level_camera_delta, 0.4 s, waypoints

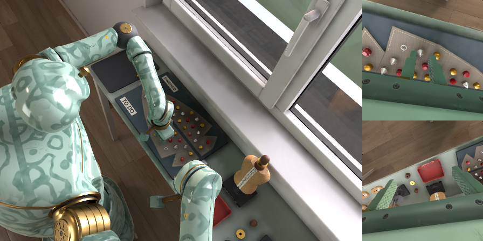R 74 753 168, 0 100 0, -44 0 90, 110. L -8 1012 497, 0 100 1, -59 -1 81, 25. Base. Camera 1847, 6 87 49, 100 -7 0

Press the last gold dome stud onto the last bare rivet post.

R500500500 L451485650500500501500 B500500500
